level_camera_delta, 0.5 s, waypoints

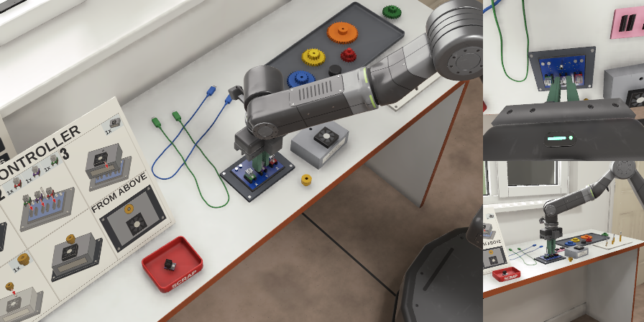R 38 1197 894, -1 100 0, 74 1 67, 11. Camera 1980, 0 80 60, 100 0 0

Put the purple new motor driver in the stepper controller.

R500512500500500499498
